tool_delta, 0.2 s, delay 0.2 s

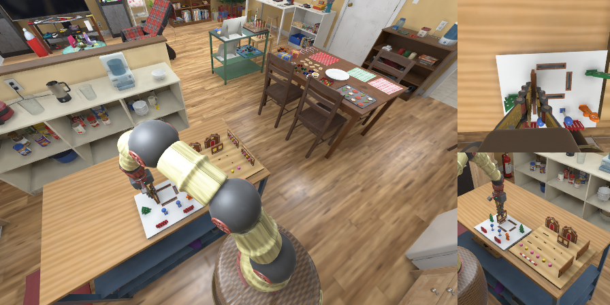R -407 884 423, 0 100 0, 85 0 53, 7. Base. Camera 1846, 0 78 62, 100 -1 0

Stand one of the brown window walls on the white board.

R499500502500500500493 B500500500
